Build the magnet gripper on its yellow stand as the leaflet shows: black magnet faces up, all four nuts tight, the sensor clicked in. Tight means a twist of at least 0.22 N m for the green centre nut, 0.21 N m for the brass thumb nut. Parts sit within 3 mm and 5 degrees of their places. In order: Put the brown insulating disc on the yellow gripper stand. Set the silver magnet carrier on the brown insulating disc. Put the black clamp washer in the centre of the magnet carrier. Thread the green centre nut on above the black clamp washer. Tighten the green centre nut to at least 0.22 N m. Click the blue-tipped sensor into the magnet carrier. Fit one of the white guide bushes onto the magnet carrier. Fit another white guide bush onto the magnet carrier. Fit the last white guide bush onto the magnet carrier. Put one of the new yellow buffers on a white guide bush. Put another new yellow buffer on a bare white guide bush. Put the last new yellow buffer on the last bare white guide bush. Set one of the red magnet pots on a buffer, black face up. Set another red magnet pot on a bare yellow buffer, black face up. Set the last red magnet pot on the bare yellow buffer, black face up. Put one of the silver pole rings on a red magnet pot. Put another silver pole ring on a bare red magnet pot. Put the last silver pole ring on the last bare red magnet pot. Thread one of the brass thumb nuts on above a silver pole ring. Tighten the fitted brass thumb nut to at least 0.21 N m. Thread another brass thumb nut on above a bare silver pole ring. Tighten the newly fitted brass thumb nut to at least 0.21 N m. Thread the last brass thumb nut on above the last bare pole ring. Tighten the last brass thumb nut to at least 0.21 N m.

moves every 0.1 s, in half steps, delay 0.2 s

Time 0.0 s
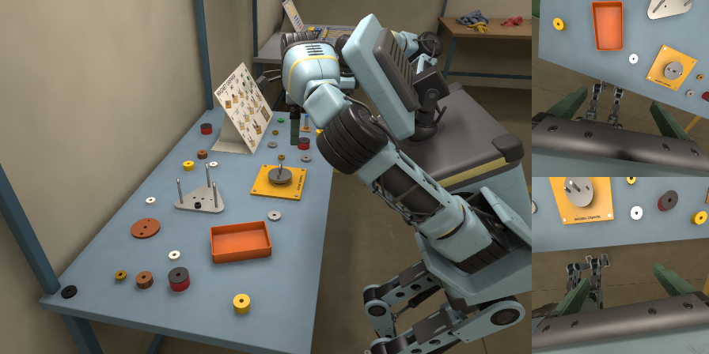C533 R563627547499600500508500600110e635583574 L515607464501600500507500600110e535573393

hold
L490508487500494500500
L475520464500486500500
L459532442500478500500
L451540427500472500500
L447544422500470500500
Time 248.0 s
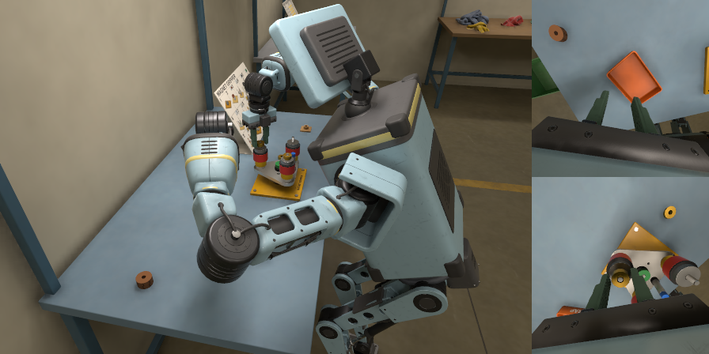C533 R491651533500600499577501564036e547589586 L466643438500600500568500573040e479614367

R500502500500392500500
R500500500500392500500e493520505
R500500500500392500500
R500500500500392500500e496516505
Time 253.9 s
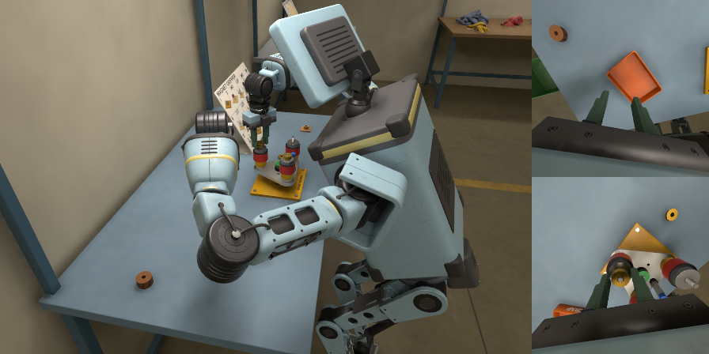C533 R491652534499600499567501575037e546591587 L466643438500600500568500573040e479614367

R500500500500388500500
R498500499500390500500e493520505
R500502500500390500500
R500500500499390502500e495518503
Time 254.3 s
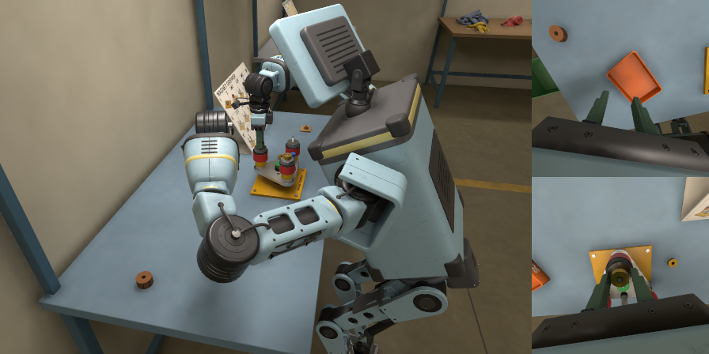C533 R491652534499600499499501600037e545595588 L466643438500600500568500573040e479613367

R500500500500390500500
R500498500502390501500
R500500500500390500500e496518505
R500500500500392500500e499506502
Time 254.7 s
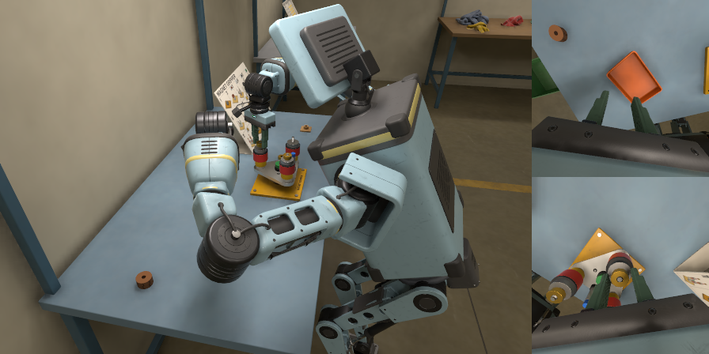C533 R491652534500600499419500559037e544601590 L466643438500600500568500573040e479614367

R500500500500394500500e500500500
R501500498500392500500
R500500500500390500500
R498500499499388502500e497514503
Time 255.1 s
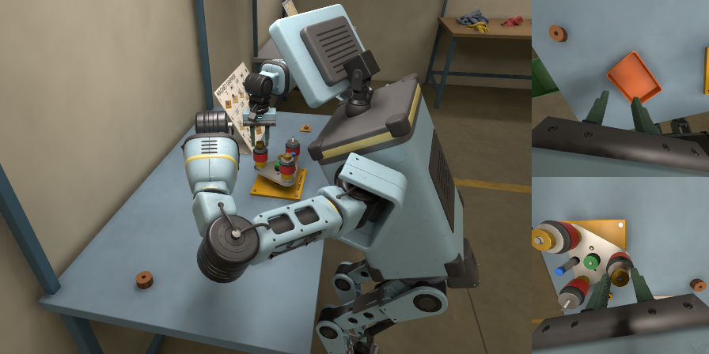C533 R491652534500600499400500492037e544602590 L466643438500600500568500573040e479614367

R500500500499390502500
R500500500502390501500
R500502500502390501500e494518501
R500500500500390500500
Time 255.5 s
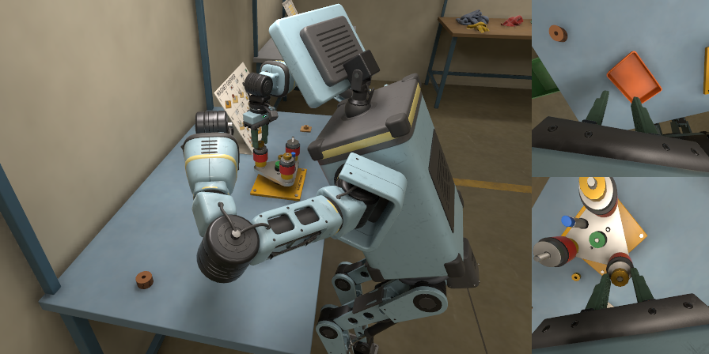C533 R491652534500600499447499415037e542606591 L466643438500600500568500573040e479614367

R500500500500394500481e497510500
R500500500500430500500
R500500500500472500500
hold
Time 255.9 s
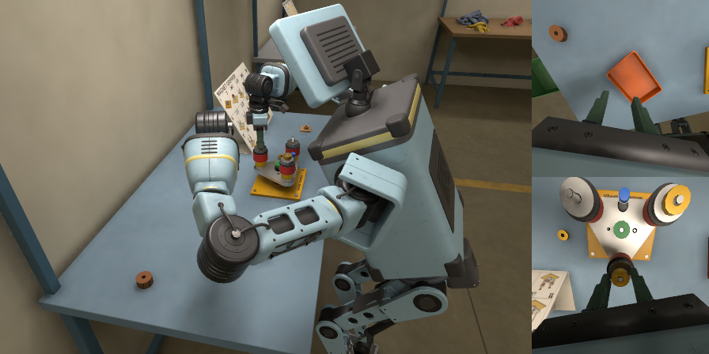C533 R491652534499600500522500402029e542609591 L466643438500600500568500573040e479614367

hold
R500500500500548500500
R500500500500594500500e503490500
R500500500500608500500
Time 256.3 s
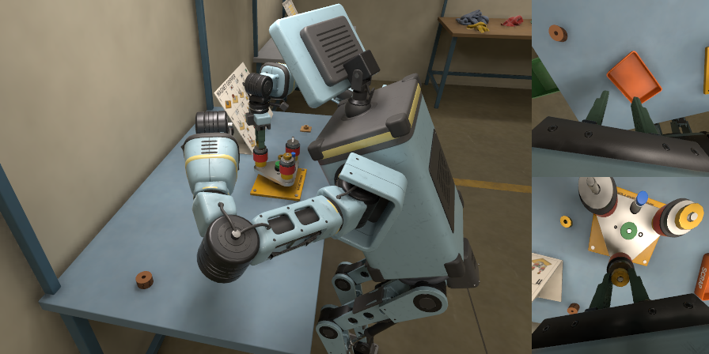C533 R491652534500600499523500403029e542609591 L466643438500600500568500573040e479614367

R500500500500610500500e506482499
R500500500500610500500
R500500500500610500500e504484498
R500500500500612500500
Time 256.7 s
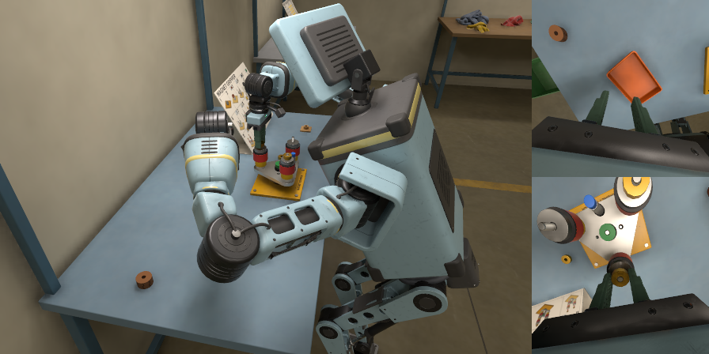C533 R491652534499600499454499411029e542606590 L466643438500600500568500573040e479614367

R500500500500612500500e505478497
R500500500500610500500
R500500500500610500500e505480497
R500500500498612499500
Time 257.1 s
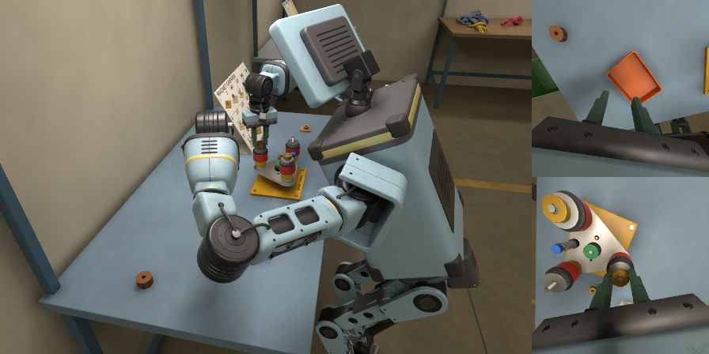C533 R491652534499600500403499474029e543602590 L466643438500600500568500573040e479614367

R500500500498612499500e504482495
R500500500500612500500
R500500500500612500500e505478494
R500500500498610499500
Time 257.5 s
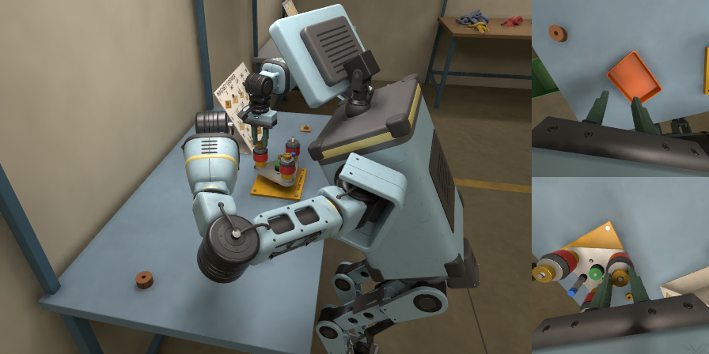C533 R491652533499600499422500563029e545598589 L466643438500600500568500573040e479614367

R500502500500610500500e506476492
R499502502500610500500
R499502502498610499500e506476492
R499502502500612500500
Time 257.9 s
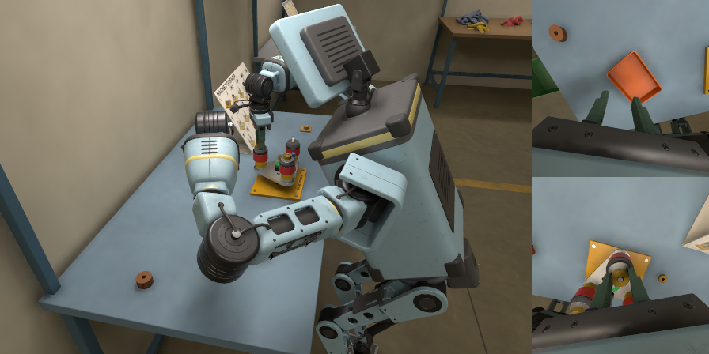C533 R491652533499600500494500600029e546593588 L466643438500600500568500573040e479614367

R499502502500612500500
R499502502500610500500e508476491
R499502502500610500500
R500502503500610500500e508470486
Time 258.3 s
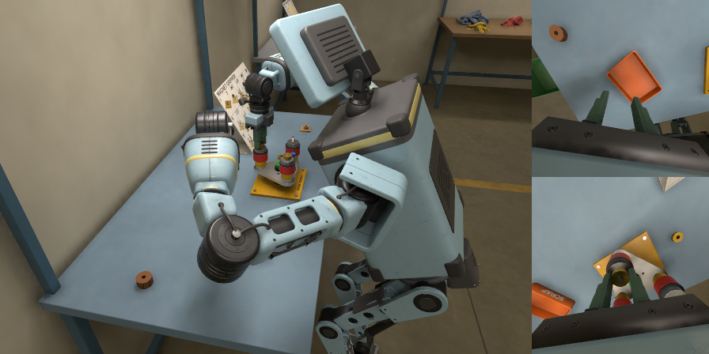C533 R491652533499600499562501579029e547589586 L466643438500600500568500573040e479613367

R500502503500612500500
R500502503500612500500e508470483
R500502503500602500510
R500500503500566500507
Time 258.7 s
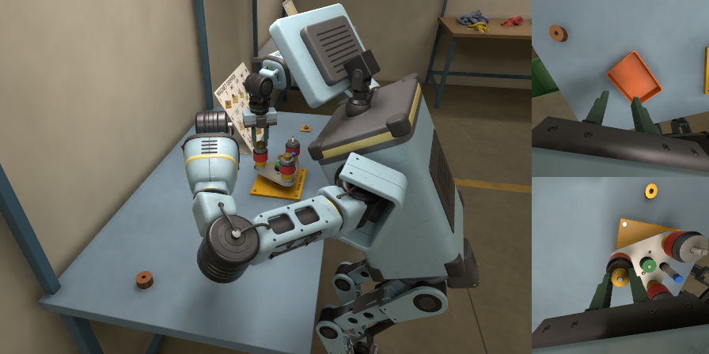C533 R491652533499600499600501497029e549581582 L466643438500600500568500573040e479613367

R500500503500524500500
R500500500
R498500499500492500500
R500500497500452500500e493526515
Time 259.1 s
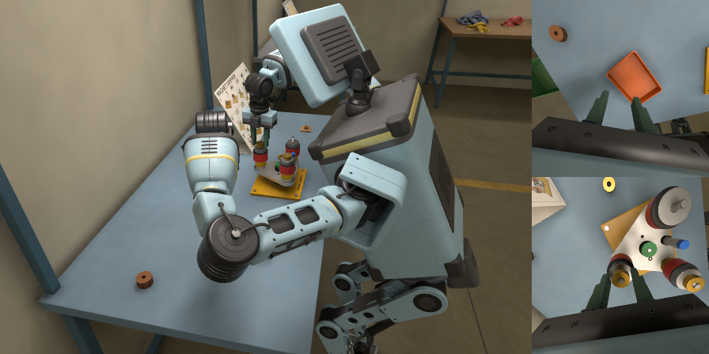C533 R491652534499600499591500458036e549579581 L466643438500600500568500573040e479613367

R501500498500412500500
R500500500500392500500
R499500502500388500500
R500500500500390500500e493528512
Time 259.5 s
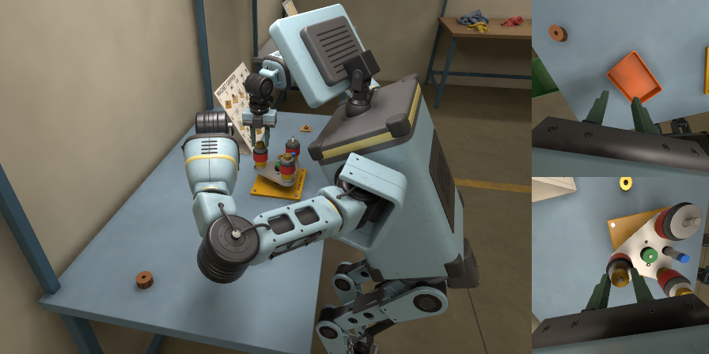C533 R491652533500600499600500491036e548584584 L466643438500600500568500573040e479614367

R500500500500390500500
R500500500500390500500e497520510
R500500500500390500500
R501500498500388500500
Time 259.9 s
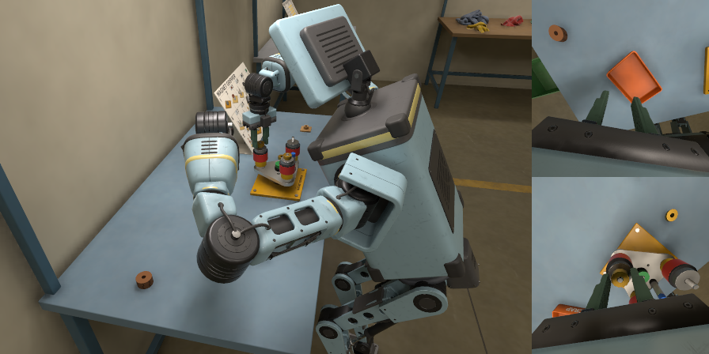C533 R491652534500600499566501575036e546591587 L466643438500600500568500573040e479614367

R500502500500388500500e494524508
R498500499500390500500
R498500499500390500500e496516505
R500502500500390500500
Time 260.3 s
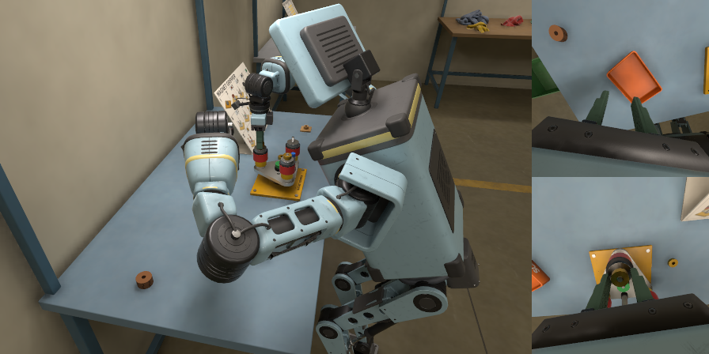C533 R491652534500600499499501600036e545596589 L466643438500600500568500573040e479613367

R500500500500390500500
R500500500500390500500e496518505
R500500500500390500500
R500500500500392500500e500506503
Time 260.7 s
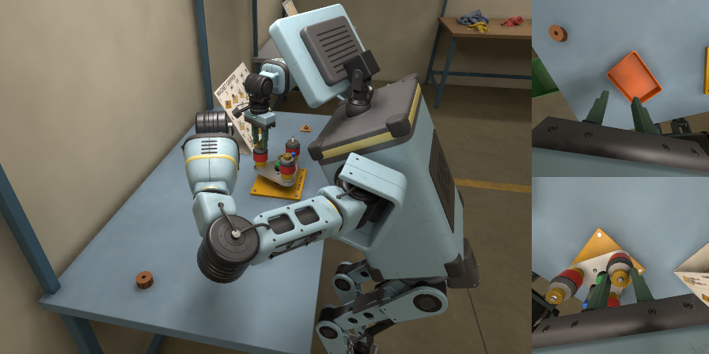C533 R491652533500600499419500559036e544601590 L466643438500600500568500573040e479614367

R500500500500392500500
R500500500499392502500e499508502
R500500500499390502500
R500500500502390501500
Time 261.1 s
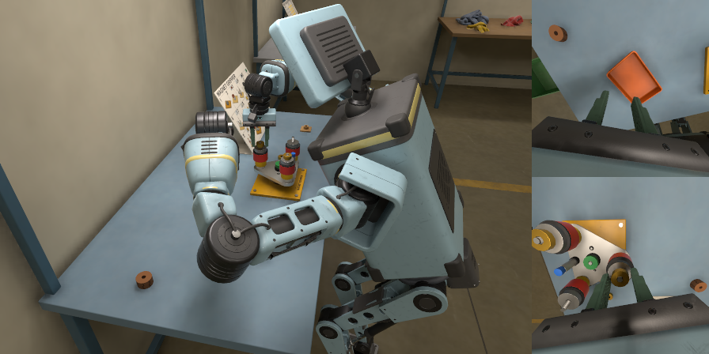C533 R491652533500600499402500481036e543603590 L466643438500600500568500573040e479614367

R500500500502390501500e494516501
R498500499500390500500
R500500500500390500500e496510499
R501502498500388500500
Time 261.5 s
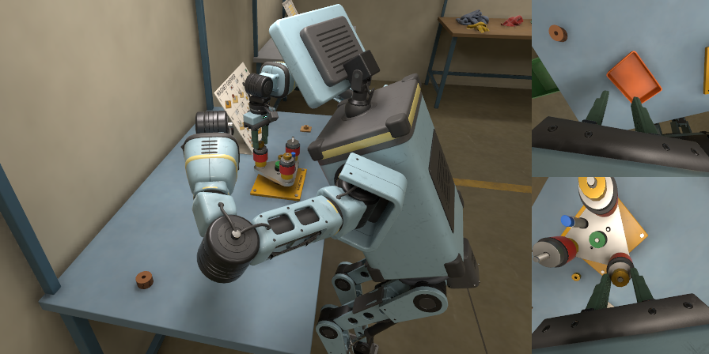C533 R491652534499600500447499415036e542607591 L466643438500600500568500573040e479613367

R500500500500394500481
R500500500500430500500
hold
hold
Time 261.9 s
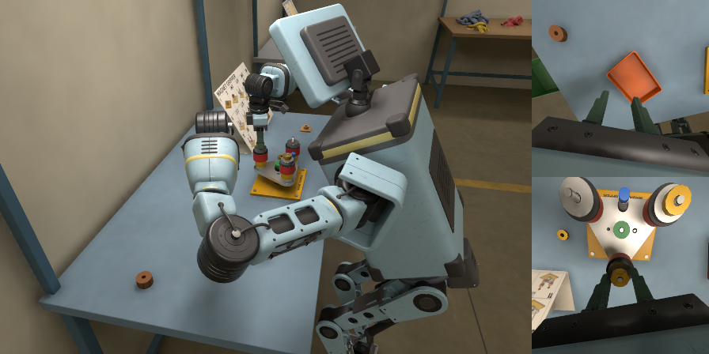C533 R491652533500600500515500401036e541609591 L466643438500600500568500573040e479613367

hold
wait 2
R500500500500546500500e504488501
R500500500500592500500
R500500500500608500500e504482498
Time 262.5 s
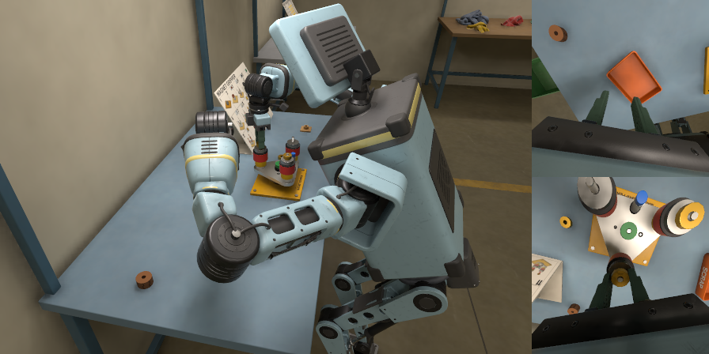C533 R491652534500600500523500403029e542609591 L466643438500600500568500573040e479613367

R500500500500610500500
R500500500500610500500
R500500500500610500500e506482499
R500500500500610500500
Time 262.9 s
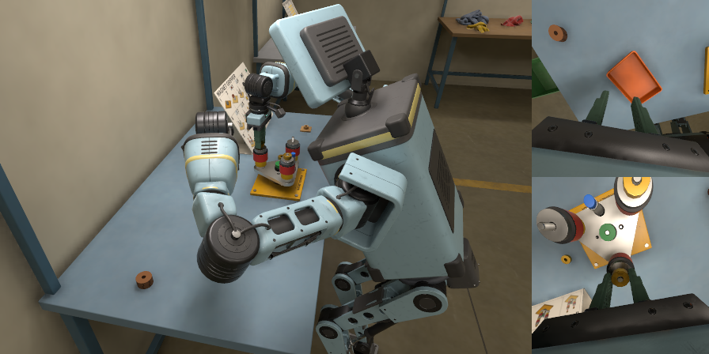C533 R491652534500600499445499417029e542606590 L466643438500600500568500573040e479614367

R500500500500612500500e506484499
R500500500500610500500
R500500500500610500500e505480497
R500500500500610500500
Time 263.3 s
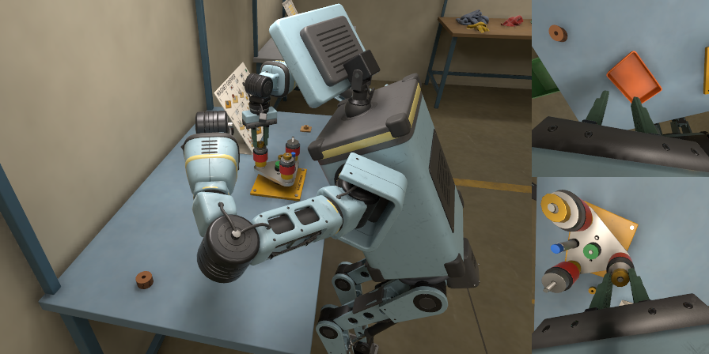C533 R491652534499600499401499485029e543603590 L466643438500600500568500573040e479614367

R500500500500612500500e507480498
R500500500500612500500
R500500500500612500500e503478493
R500500500500612500500
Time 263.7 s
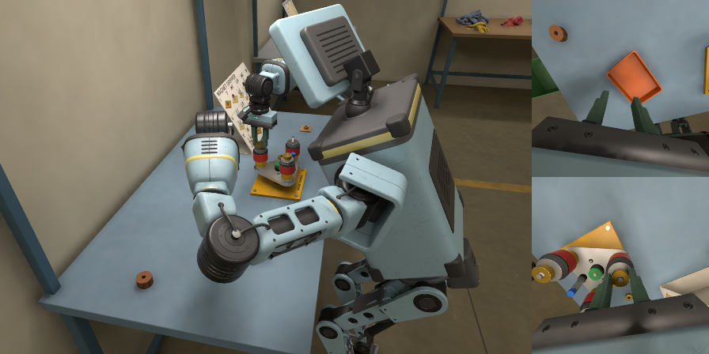C533 R491652534499600500422500562029e544598589 L466643438500600500568500573040e479614367

R500500500498610499500e506474492
R500500500498610499500
R499500502500610500500
R499500502500610500500e506478492
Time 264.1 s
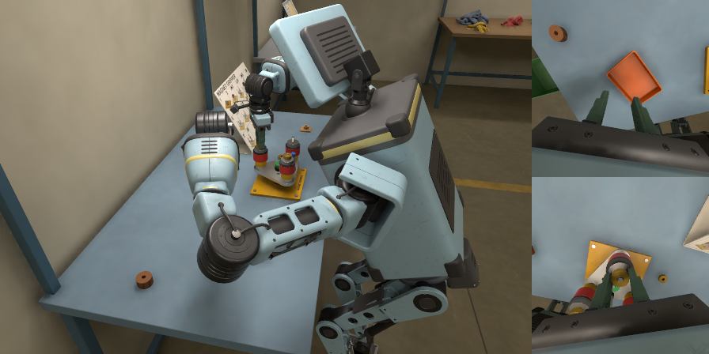C533 R491652533499600500494500600029e546593588 L466643438500600500568500573040e479613367

R499500502500612500500
R499500502500610500500e508474491
R499500502500610500500
R500500503500612500500e510470488
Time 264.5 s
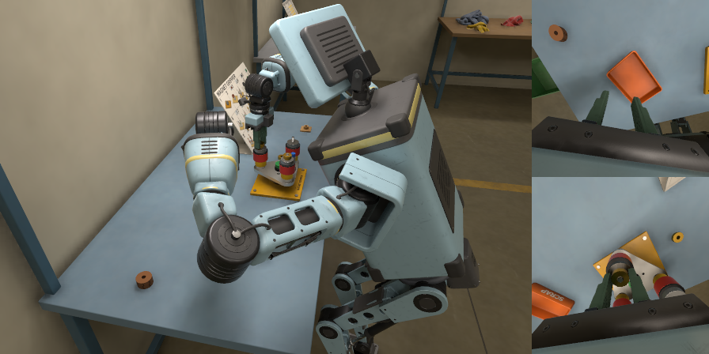C533 R491652533499600500562501579029e547590586 L466643438500600500568500573040e479614367

R500500503500612500500
R500500503500612500500e510470485
R500500503500604500510
R500500503500564500507
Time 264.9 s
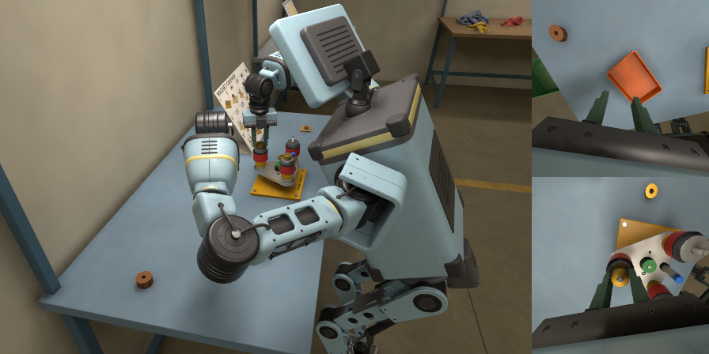C533 R491652533499600500600501507029e548584583 L466643438500600500568500573040e479614367

hold
R500500500500502500500
R500500500500492500500
R500500500500454500500
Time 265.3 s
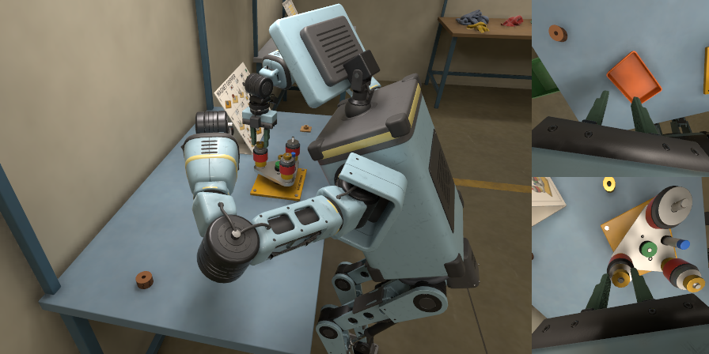C533 R491652534499600499591500459036e549580582 L466643438500600500568500573040e479614367

R500502500500412500500e488540521
R500502500500394500500
R500500500500390500500
R500500497500388500500
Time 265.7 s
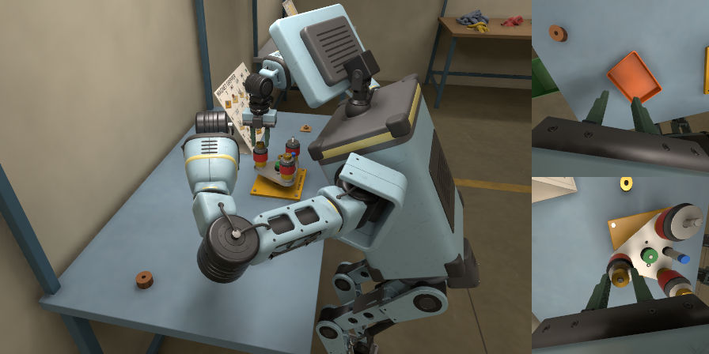C533 R491652533499600499600501491036e548584584 L466643438500600500568500573040e479614367

R500500500500390500500e494524511
R500500500500390500500
R500500500500388500500e495520506
R500502500500388500500
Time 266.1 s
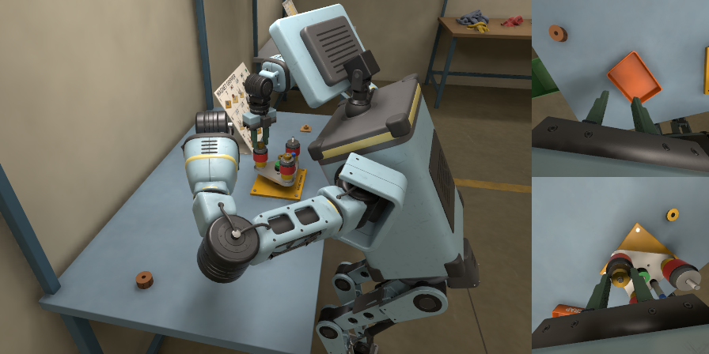C533 R491652534499600499566501575036e546593588 L466643438500600500568500573040e479613367

R500500500500390500500
R500500500500390500500e492522504
R498500499500390500500
R500500500500390500500e495518503
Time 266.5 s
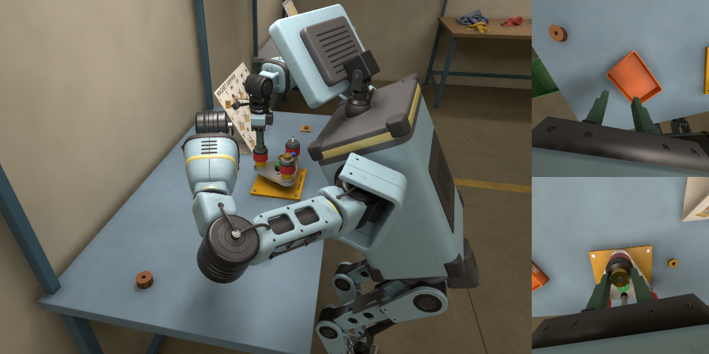C533 R491652534500600499489501599036e545598589 L466643438500600500568500573040e479614367

R500500500500388500500
R500500500500390500500e497512503
R500500500500390500500
R500500500499392502500e500506503
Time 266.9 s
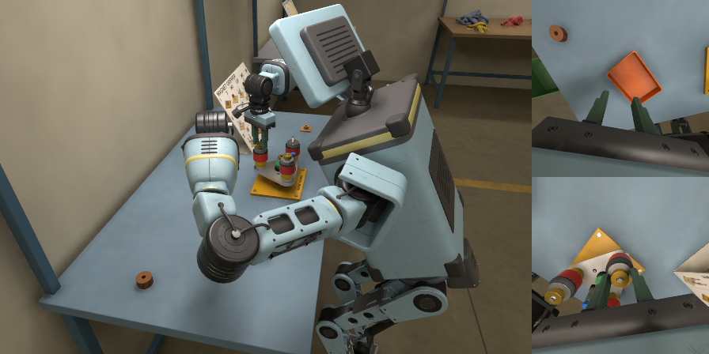C533 R491652533500600499419500559036e544602590 L466643438500600500568500573040e479614367

R500500500499394502500
R500500500502392501500e497508500
R501502498502390501500
R500500497500390500500
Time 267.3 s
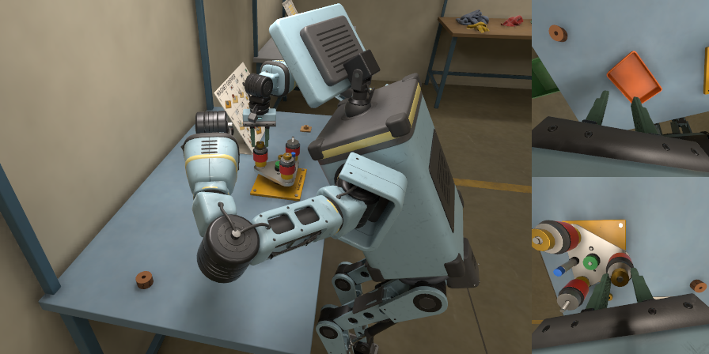C533 R491652534499600499400499492036e543603590 L466643438500600500568500573040e479613367

R500500500500390500500e497516503
R500500500500390500500
R500500500500390500500e497510500
R500500500500388500500
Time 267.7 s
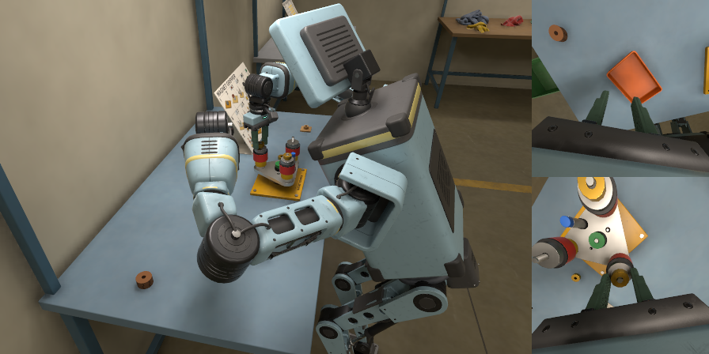C533 R491652533499600499439499421036e542607591 L466643438500600500568500573040e479613367

R500500500500392500481
R500500500500430500500
hold
R498500499499496502500
